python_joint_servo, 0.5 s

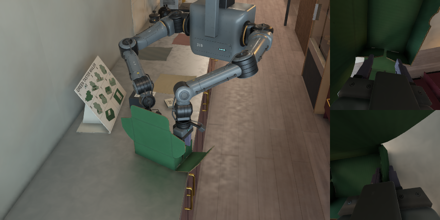R joints 78 25 -99 80 -56 -22 140, 611 -102 37, 38 10 -92, 2 -100 -9, 23. L joints 91 13 -110 62 -72 10 49, 599 121 87, 1 0 -100, -100 2 -1, 63. Torso joints 510. Base. Camera 1596 728 1063, -68 -48 -55, -55 83 -4
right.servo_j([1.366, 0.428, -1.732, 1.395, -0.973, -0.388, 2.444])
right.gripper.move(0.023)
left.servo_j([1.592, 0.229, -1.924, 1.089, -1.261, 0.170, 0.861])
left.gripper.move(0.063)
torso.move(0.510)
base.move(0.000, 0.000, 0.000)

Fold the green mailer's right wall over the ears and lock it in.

right.servo_j([1.374, 0.310, -1.765, 1.294, -1.140, -0.478, 2.551])
right.gripper.move(0.016)
left.servo_j([1.574, 0.224, -1.933, 1.081, -1.253, 0.168, 0.860])
left.gripper.move(0.064)
torso.move(0.509)
base.move(0.000, 0.000, 0.001)
